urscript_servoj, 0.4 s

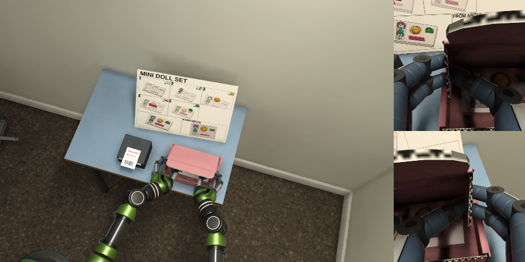R joints -12 -7 92 67 -29 34, 615 -89 914, 93 -3 -37, -5 -100 -3, 0, tips 0 3 140, 12 19 146, -12 17 145. L joints -9 -6 92 65 -38 28, 619 87 914, 93 -5 -36, -8 -99 -7, 0, tips 0 -4 139, 12 -20 146, -12 -17 144. Torso joints 696. Base. Camera 133 -53 2477, 38 4 -92, 26 -96 6
servoj([-0.2101, -0.1190, 1.6051, 1.1761, -0.5064, 0.5860]) # right
rq_move(255) # right
set_thumb([0.000, 0.003, 0.140]) # right
set_index([0.012, 0.019, 0.146]) # right
set_middle([-0.012, 0.017, 0.145]) # right
servoj([-0.1554, -0.0985, 1.5976, 1.1375, -0.6718, 0.4947]) # left
rq_move(255) # left
set_thumb([0.000, -0.004, 0.139]) # left
set_index([0.012, -0.020, 0.146]) # left
set_middle([-0.012, -0.017, 0.144]) # left
set_torso([0.696])
set_base([0.000, 0.000, 0.0000])

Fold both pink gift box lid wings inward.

servoj([-0.2075, -0.1264, 1.4707, 1.6253, -0.4748, -0.0116]) # right
set_thumb([0.000, 0.017, 0.130]) # right
set_index([0.012, -0.002, 0.138]) # right
set_middle([-0.012, 0.000, 0.138]) # right
servoj([-0.1452, -0.1059, 1.4715, 1.4319, -0.6273, 0.0463]) # left
set_thumb([0.000, -0.017, 0.131]) # left
set_index([0.012, -0.001, 0.138]) # left
set_middle([-0.012, -0.003, 0.139]) # left
set_base([0.000, 0.000, 0.0001])
